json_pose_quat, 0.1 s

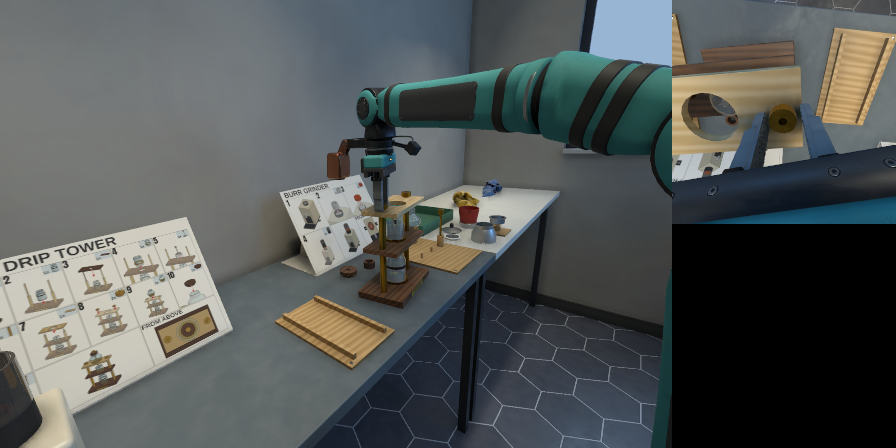R 586 -280 267, 0 0 -100, -15 99 0, 35. Camera 263 397 443, 54 -79 -29, -83 -55 -6
{"arm": {"position": [0.586, -0.280, 0.267], "rotation": [0.002, 0.073, -0.997, 0.002], "gripper": 0.035}}

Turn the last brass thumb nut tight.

{"arm": {"position": [0.586, -0.281, 0.267], "rotation": [0.001, 0.404, -0.915, -0.002]}}
